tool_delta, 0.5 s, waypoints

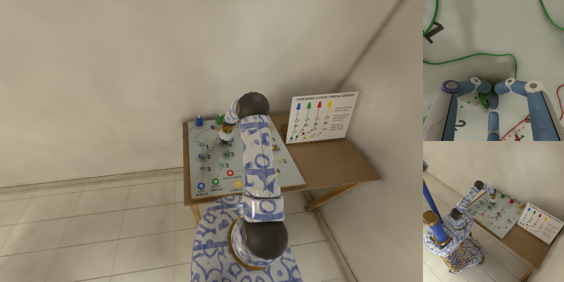R 85 783 622, -3 98 21, 80 -10 59, 8, tips 0 -13 132, 9 5 131, -11 7 132. Base. Head -6 51. Camera 1569, 0 78 62, 100 0 0

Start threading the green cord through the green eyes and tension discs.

R500500500500500500502t500499500i501501500m499500500 B500500500 E501500
